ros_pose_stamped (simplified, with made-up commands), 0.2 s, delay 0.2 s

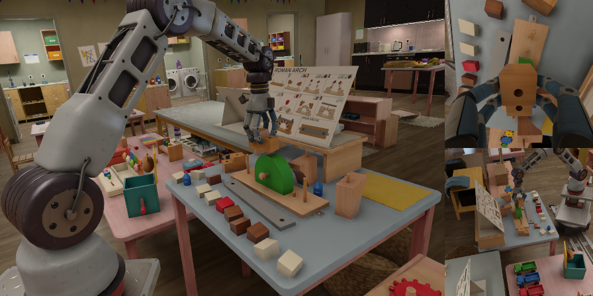R 811 -405 191, -1 0 -100, 71 -70 0, 41, tips 18 -29 146, 18 28 146, -18 28 146, -18 -29 146. Base. Camera -126 -319 472, 95 5 -31, 2 -100 -9
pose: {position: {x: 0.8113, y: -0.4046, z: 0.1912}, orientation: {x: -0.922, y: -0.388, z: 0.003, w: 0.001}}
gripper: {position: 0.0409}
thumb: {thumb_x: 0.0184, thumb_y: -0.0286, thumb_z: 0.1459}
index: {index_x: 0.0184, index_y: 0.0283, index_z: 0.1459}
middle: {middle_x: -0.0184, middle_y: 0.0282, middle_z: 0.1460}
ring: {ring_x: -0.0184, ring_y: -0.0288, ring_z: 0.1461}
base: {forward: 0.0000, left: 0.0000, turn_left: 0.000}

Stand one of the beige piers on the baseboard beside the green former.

pose: {position: {x: 0.8897, y: -0.3691, z: 0.1700}, orientation: {x: -0.952, y: -0.307, z: -0.003, w: 0.002}}
gripper: {position: 0.0259}
thumb: {thumb_x: 0.0184, thumb_y: -0.0009, thumb_z: 0.1354}
index: {index_x: 0.0184, index_y: -0.0101, index_z: 0.1284}
middle: {middle_x: -0.0184, middle_y: -0.0112, middle_z: 0.1285}
ring: {ring_x: -0.0184, ring_y: 0.0110, ring_z: 0.1285}
base: {forward: 0.0001, left: 0.0001, turn_left: 0.000}
